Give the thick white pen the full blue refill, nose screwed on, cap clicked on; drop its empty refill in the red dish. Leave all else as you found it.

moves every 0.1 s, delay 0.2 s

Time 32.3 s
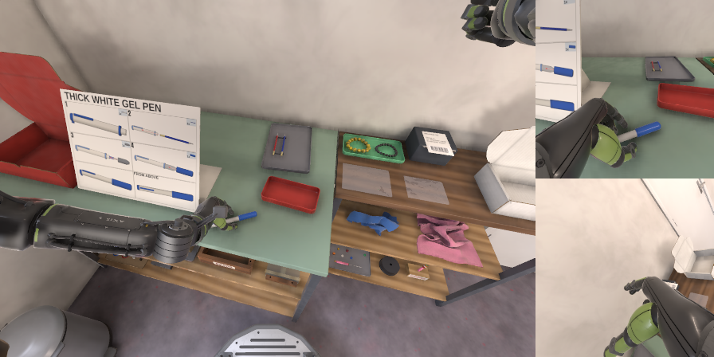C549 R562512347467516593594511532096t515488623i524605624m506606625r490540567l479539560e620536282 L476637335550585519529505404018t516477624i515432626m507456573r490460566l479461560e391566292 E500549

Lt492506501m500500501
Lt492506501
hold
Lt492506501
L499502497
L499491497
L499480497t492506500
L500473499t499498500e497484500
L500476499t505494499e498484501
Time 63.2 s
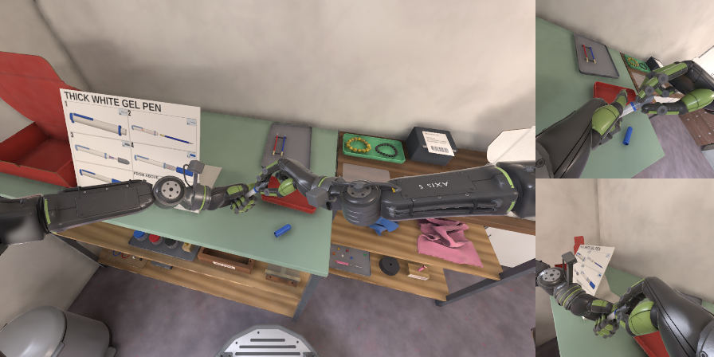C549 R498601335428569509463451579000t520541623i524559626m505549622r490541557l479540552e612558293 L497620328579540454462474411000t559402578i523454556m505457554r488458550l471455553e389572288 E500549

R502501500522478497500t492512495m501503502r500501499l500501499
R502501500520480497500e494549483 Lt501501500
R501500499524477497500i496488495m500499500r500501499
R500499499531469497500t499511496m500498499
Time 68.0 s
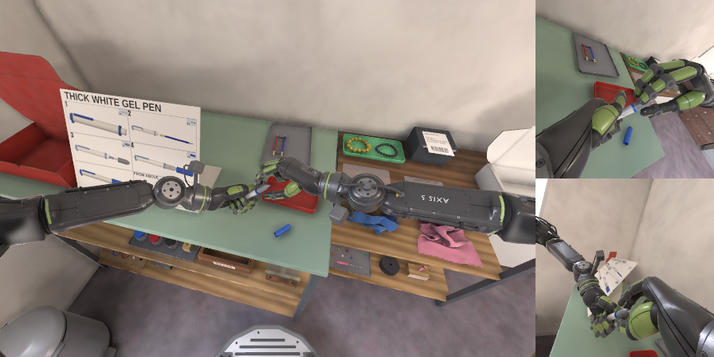C549 R498601335428569508453442567019t515530625i524564625m506564625r490540566l478539559e613564290 L497620328579540454461474412000t554400578i523454556m505456553r487458546l471456549e389572288 E500549

R500500500465533503500
R500499499462536503500e473467523 Le500500500
R499500498460538504500
R499499498460538504500e467474520
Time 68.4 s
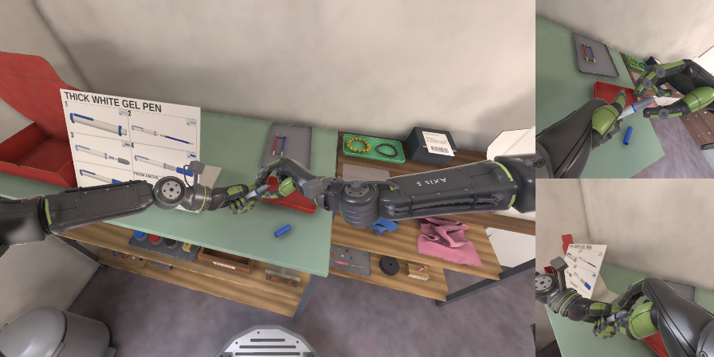C549 R499601335428569509498485599019t515530625i524564625m506564625r490540566l478539559e605548299 L497621328579540454461474412000t554400578i523454556m505456553r487458546l471456549e389572288 E500549

R498499498460538504500
R498498499460538504500e471481514
R498498499460538505500
R498497500461537505500
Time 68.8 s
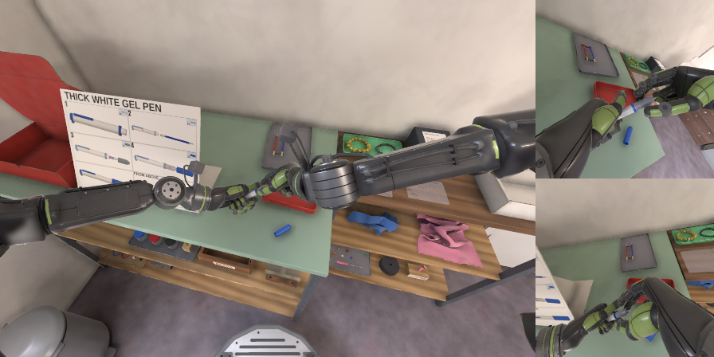C549 R500602335429569509550542576019t515530625i524564625m506564625r490540566l478539559e594539306 L497621328579540454461474412000t554400578i523454556m505456553r487458546l471456549e390572288 E500549

R498498499469528504500
R497498499480518503500
R498499499486513503500e492499503
R498499498487512502500e486468499
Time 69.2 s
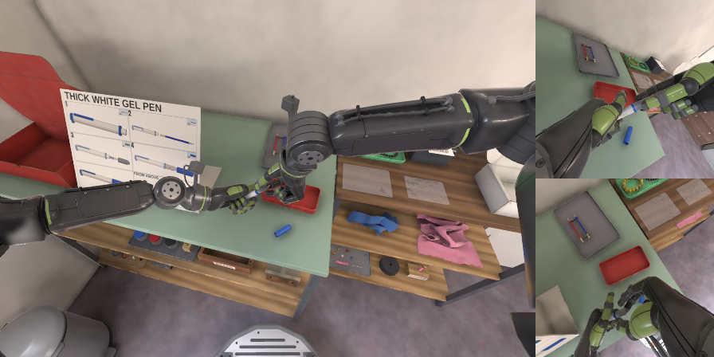C549 R499602335429570509570568524019t515530625i524564625m506564625r490540566l478539559e588539309 L497621328579540454461474412000t554400578i523454556m505456553r487458546l471456549e390572288 E500549

R500498500487512502500e483457496
R500497501488512502500e487471496
R500499500491508501500
hold
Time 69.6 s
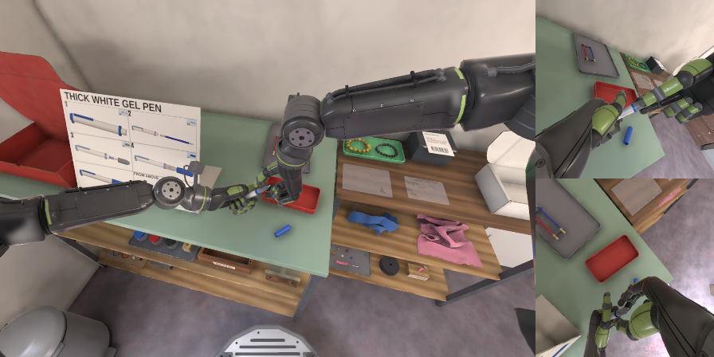C549 R499601335429569509569572497019t515530625i524564625m506564625r490540566l478539559e582526308 L497620328579540454461474412000t554400578i523454556m505456553r487458546l471456549e390572288 E500549

hold
hold
R501499497501500502500t500504500i500497500m500497500e501495498
R502500497501501503500t500506500i500495500m500495500e502493497
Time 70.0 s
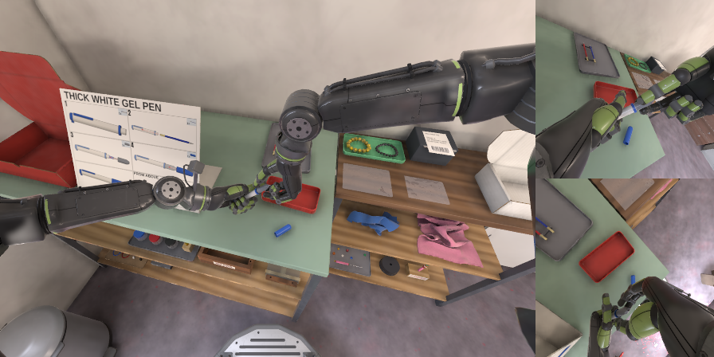C549 R499601335429570508569572493019t515530625i524564625m506564625r490540566l478539559e581526308 L497620328579540454461474412000t554400578i523454556m505456553r487458546l471456549e390572288 E500549

R502500498t500506500i500495500m500495500
Rt500506500i500495500m500495500
R501499499t500505500i500495500m500495500
R501499499502498500500t500500499i500499500m500495500
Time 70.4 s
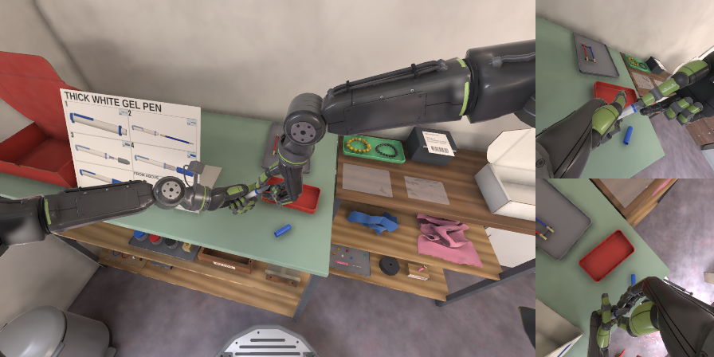C549 R499602335427568510567574493007t515536625i524559626m506558625r490540566l478539559e582524307 L497620328579540454461474412000t554400578i523454556m505456553r487458546l471456549e390572288 E500549

R500499498511489499500t500502499i499498500m500499500
R500499498521480497500t501509497i499495498m500498498r500500499
R500499498527475496500t501515496i498493498m500496498r500500497l501500497e507502498
R501499499532471496500t501518494i498491497m500494497e514513499
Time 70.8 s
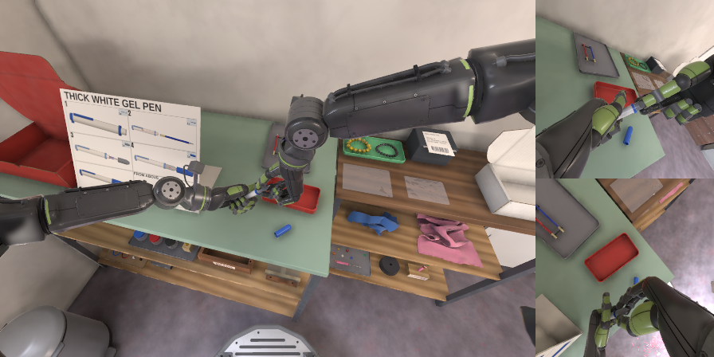C549 R499602335427568509568571515005t515536625i524557626m506556625r490540566l478539559e582522306 L497620328579540454461474412000t554400578i523454556m505456553r487458546l471456549e390572288 E500549

R501499499537467496500r500500497e520520499
R501499498539464496500r500500497l501500498e528536498 Li500499500m500499501r500499502l500500501
R501499498539464496500t501515495l501501498e538555494
R501499499540464496500r500500497l500500498e540563487
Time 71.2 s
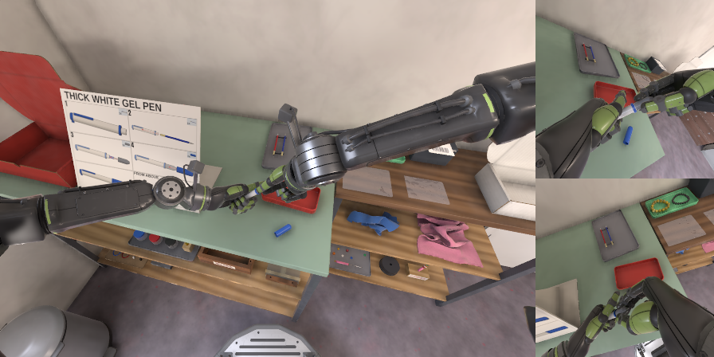C549 R499602334427568508549543576003t515538625i524557626m506556625r490540562l479539556e591531306 L497620328579540454461474412000t554400578i523454556m505456553r487458547l471456550e390572288 E500549

R502499500541464496500l500500498e539553480 Li500498499m500498499r500499498l500499498
R502499500542463496500r500501497l500500498
R501499499541463496500 Li500499500m500499501r500499501l500500501
R501499498539465496500i498490496r500501498l500501498e522528477 Lm500499501l500500501
